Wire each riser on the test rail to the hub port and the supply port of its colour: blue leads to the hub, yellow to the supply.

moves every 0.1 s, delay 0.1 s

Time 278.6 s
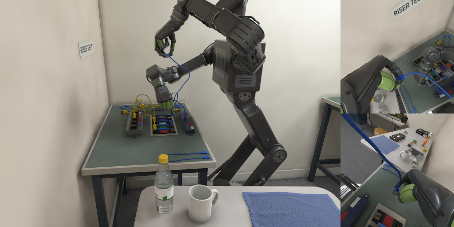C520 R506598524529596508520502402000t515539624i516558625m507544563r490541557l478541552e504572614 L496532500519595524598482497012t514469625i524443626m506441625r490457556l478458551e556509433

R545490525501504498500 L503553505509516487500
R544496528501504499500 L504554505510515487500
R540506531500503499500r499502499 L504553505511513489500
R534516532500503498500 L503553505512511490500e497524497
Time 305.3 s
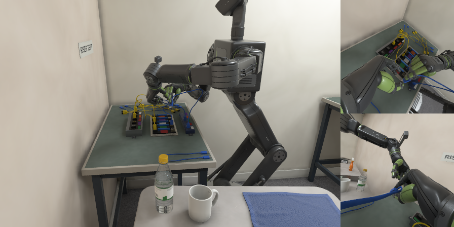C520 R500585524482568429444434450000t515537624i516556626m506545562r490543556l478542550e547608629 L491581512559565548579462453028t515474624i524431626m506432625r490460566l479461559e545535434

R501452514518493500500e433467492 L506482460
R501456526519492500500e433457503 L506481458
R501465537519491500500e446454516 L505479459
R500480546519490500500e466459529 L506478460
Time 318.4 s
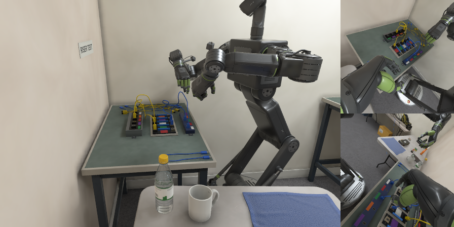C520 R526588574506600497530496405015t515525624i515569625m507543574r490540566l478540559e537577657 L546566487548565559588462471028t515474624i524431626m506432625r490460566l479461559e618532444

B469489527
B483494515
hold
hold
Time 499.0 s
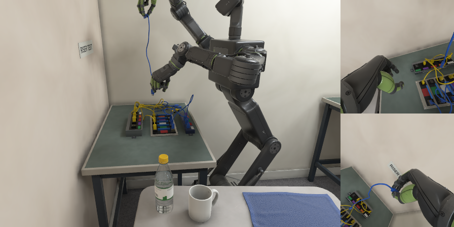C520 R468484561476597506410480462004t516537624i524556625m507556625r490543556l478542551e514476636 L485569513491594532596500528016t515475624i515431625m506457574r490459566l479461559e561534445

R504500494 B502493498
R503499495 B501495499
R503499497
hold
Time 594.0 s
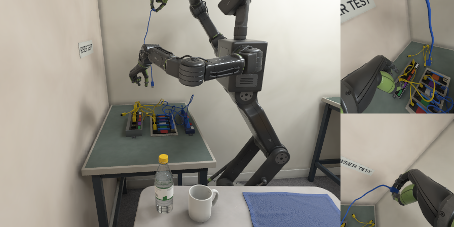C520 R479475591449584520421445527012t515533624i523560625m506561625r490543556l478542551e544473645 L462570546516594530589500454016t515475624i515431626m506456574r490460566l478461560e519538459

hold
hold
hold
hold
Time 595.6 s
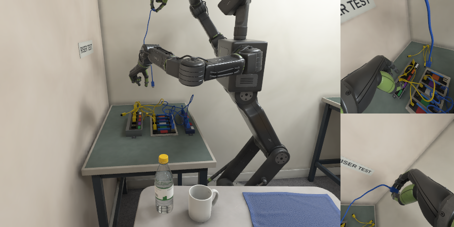C520 R479475591449584520421445527012t516533624i523560625m506560624r490543556l478542551e544473645 L462570546516594530589500454016t515475624i515431626m506456574r490460566l478461560e519538459

hold
hold
hold
hold
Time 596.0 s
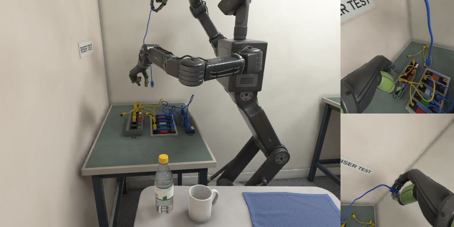C520 R479475591449584520421445527012t516533624i523560625m506560624r490543556l478542551e544473645 L462570546516594530589500454016t515475624i515431626m506456574r490460566l478461560e519538459

hold
hold
hold
hold
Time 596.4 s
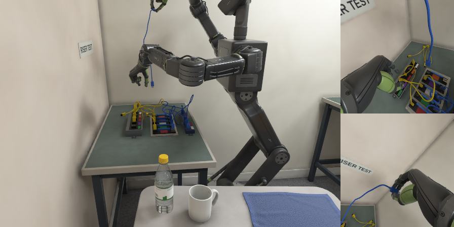C520 R479475591449584520421445527012t516533624i523560625m506560624r490543556l478542551e544473645 L462570546516594530589500454016t515475624i515431626m506456574r490460566l478461560e519538459

hold
hold
Rt501515496m500494498
hold
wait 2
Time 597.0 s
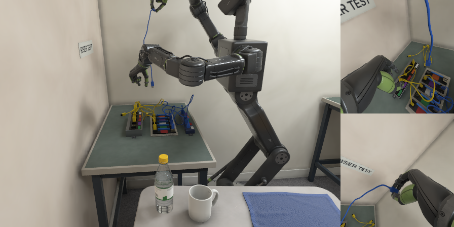C520 R479475591449584520421445527012t515533625i523560625m507561625r490543556l478542551e544473645 L462570546516594530589500454016t515475624i515431626m506456574r490460566l478461560e519538459

hold
hold
hold
hold
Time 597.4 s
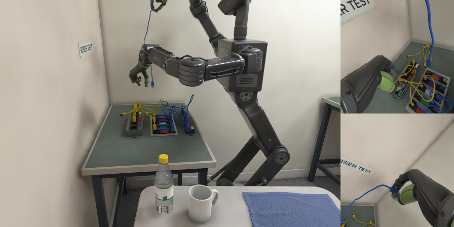C520 R479475591449584520421445527012t515533625i523560625m507561625r490543556l478542551e544473645 L462570546516594530589500454016t515475624i515431626m506456574r490460566l478461560e519538459

hold
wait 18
Rt503515495i499494498
hold
hold
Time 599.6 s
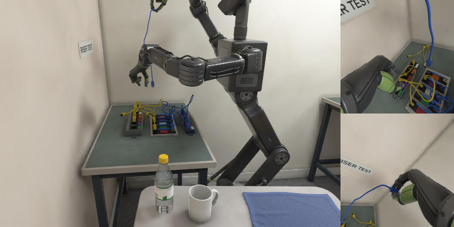C520 R479475591449584520421445527012t516533625i523561625m507561625r490543556l478542551e544473645 L462570546516594530589500454016t515475624i515431626m506456574r490460566l478461560e519538459

hold
hold
hold
hold
L501486502500508500500
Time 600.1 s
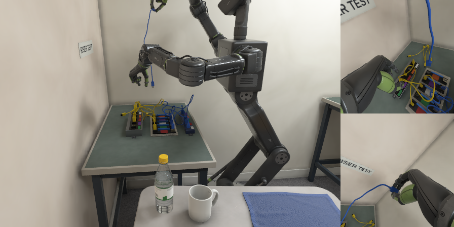C520 R479475591449584520421445527012t516534624i523561625m507561625r490543556l478542551e544473645 L462570546516594530589500454016t515475624i515431626m506456574r490460566l478461560e519538459

L500472504501517500500
L497463513502524500500
L496467524502529500500
Rt501514495i499493498m499493497 L501491533502532500500
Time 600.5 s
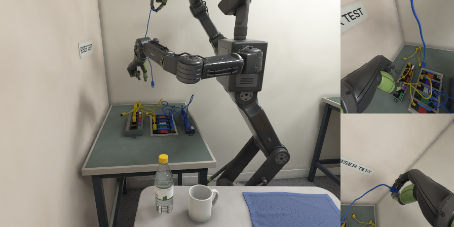C520 R479475591449584520421445527012t516534624i523561625m507561625r490543556l478542551e544473644 L461559549524593527573500432016t515475624i515431626m506456574r490460566l478461560e514535469

L507519535502531500500
L510532527502526500500
L510528517502520500500
L509521508501513500500
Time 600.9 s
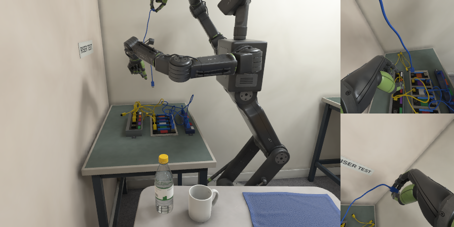C520 R478475591449584520421445527012t516534624i523561625m506561625r490543556l478542551e545473645 L463566562534592517539502408016t515475624i515431626m506456574r490460566l478461560e509542484

L508514504501507501500
L505508502
hold
L501500500500500500500
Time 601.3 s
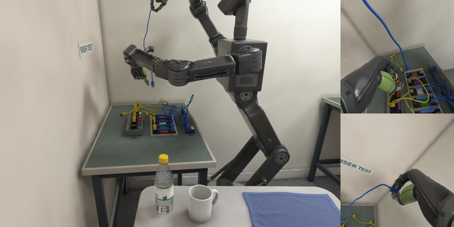C520 R479475591449584520421445527012t516534624i523561625m506561625r490543556l478542551e545473645 L466572564535592515530504405016t515475624i515431626m506456574r490460566l478461560e509544486

hold
hold
hold
L502499499
Rt500514495 L502499500
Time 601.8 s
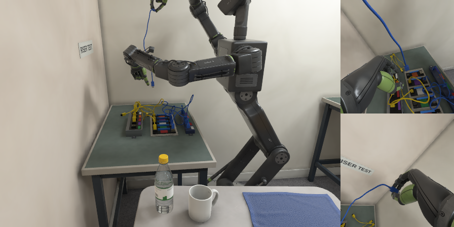C520 R479475591449584520421445527012t516534624i523561625m506561625r490543556l478542551e545473645 L466572564536592514530504405016t515475624i515431626m506456574r490460566l478461560e509544486

L502501510499501500500
L503502522498502499500e495493523
L509502524497502499500
L516502517498502499500
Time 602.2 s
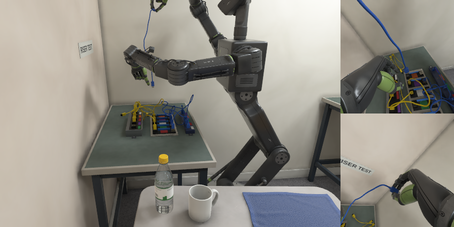C520 R479475591449584520421445527012t515534624i523561625m506561625r490543556l478542551e545473644 L466573570537592512528501404016t515475624i515431626m506456574r490460566l478461560e508543492

L518502509
L515500503500501500500
L508498500
L503499500
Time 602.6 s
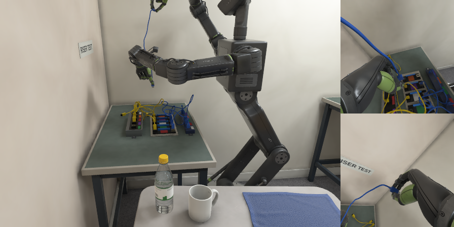C520 R479475591449584520421445527012t515534624i523561625m506561625r490543556l478542551e545473644 L472574574537592510526500403016t515475624i515431626m506456574r490460566l478461560e508544491

L501499500
Lt500495500i500506500
hold
Lt500495500i500507500
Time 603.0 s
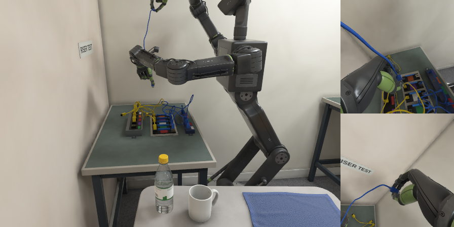C520 R479475591449584520421445527012t515534624i523561625m506561625r490543556l478542551e545473644 L472574574538592510526500403012t515472624i515434626m506456574r490460566l478461560e508544491

Lt500496500i500507500
Lt500496500i501507500
Lt500496500i501507500
Lt500496500i501507499
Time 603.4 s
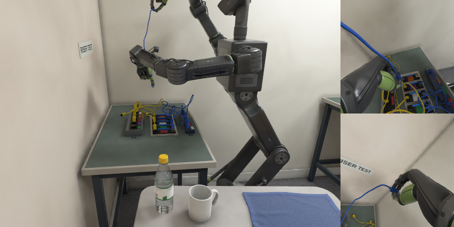C520 R479475591449584520421445527012t515534624i523561625m506561625r490543556l478542551e545473645 L473574574538592510526500403003t515467624i516442626m506456574r490460566l478461560e508544491

Lt500495500i501506499
Lt500496499l501500499
Lt500492497i501509497m500501498r500499498l501499498
Lt501488496i502513495m500500497r500500497l501500497
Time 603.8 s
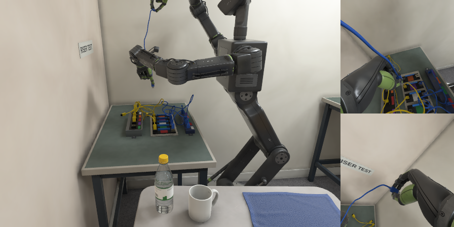C520 R479475591449584520421445527012t515534624i523561625m506561625r490543556l478542551e545473645 L472574574538592510526500403000t515465625i517445626m506456574r490460566l479461559e508544491

Lm500500497r500500497l501500497
Lm500500497r500500497l501500497
Li501511496m500500497r500500497
Lt502488496m500500497r500500497l500500498
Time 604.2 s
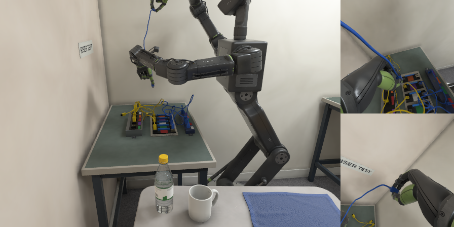C520 R479475591449584520421445527012t515534624i523561625m506561625r490543556l478542551e545473645 L472574574538592510526500403000t515465625i517446626m506456570r490460562l479461556e508544491

hold
Lm500500497r500499497l500500498
hold
Lt502489496m500500497r500499498l500499498
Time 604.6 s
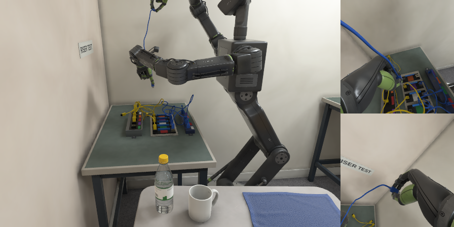C520 R479475591449584520421445527012t515534624i523561625m506561625r490543556l478542551e545473645 L472574574538592510526500403000t515465624i516446626m506456567r490460559l479461553e508544491

hold
R507498499500501499500 L505496500m500499497r500499499l500499499
R519496501499503497500 L513489503500501500500
R531498503498505495500 L523487506500502501500
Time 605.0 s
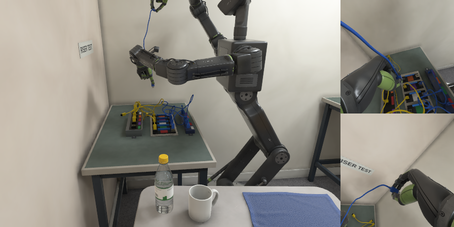C520 R480475591450584521420446528012t515534624i523561625m506561625r490543556l478542551e546473644 L474573574538592510526500403000t515465624i516446626m506455563r490459557l478460552e508543490

R540510506498507493500 L537495509500503501500r499499499l500499499
R541524509497508491500e513497508 L545507512500503501500e503507489
R536534510497508490500e517497510 L546517513500503501500e503510491
R530540510497508490500e511501510 L544522512500503501500
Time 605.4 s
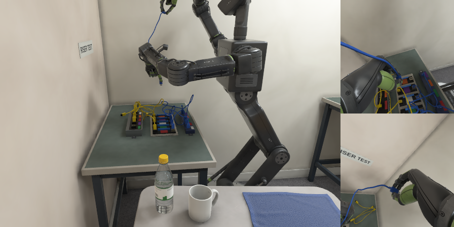C520 R496482594462590521419456538012t515534624i523561625m506561625r490543556l478542551e552471647 L489573579536593508522500402000t515465624i516446626m506455563r490458556l478459551e509545486

R525544511497509490500e503505510 L542526511500503501500
R521546510497509490500e499506510 L540528511500503501500
R518547510496509490500e497507509 L539531511500503500500
R516547509496509491500e499506508 L537533510500504501500
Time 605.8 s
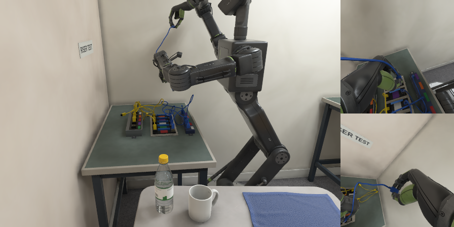C520 R507502599477595520419470550012t515534624i523561625m506561625r490543556l478542551e552473652 L507585584535593506517500402000t515465624i516446626m506455563r490458556l478459551e510552485

R513548509497508491500e502504506 L535535509500504501500
R510549509497508490500e497506505 L531538508501503501500
R507550509497509490500 L526541507501503501500
R502551508497509491500 L519540505500503501500
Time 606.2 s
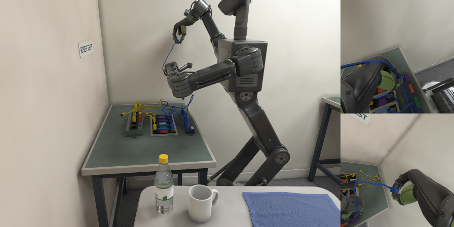C520 R512524604493598517423484562012t515534624i523561625m506561625r490543556l478542551e551476655 L521601588534594505512501401000t515465624i516446626m506455563r490458556l478459551e513562487

R496551507496508491500 L511535503
R492548506496508491500e480514502 L504526500
R487541504497507492500e485507496 L496514495
R484531502498506494500e486505494 L490505490
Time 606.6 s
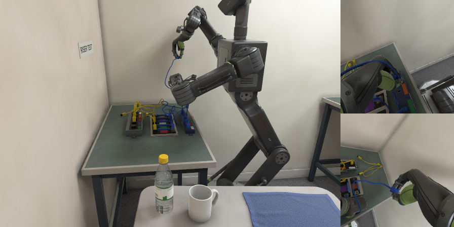C520 R510546607508599511430497571012t515534624i523561625m506561625r490543556l478542551e542482655 L524615590534594504510500400000t515465624i516446626m506455563r490458556l478459551e515568488

R484520499498505495500 L489502489
R488511499 L490501491
R495504500500501499500 L493502494
L497502497
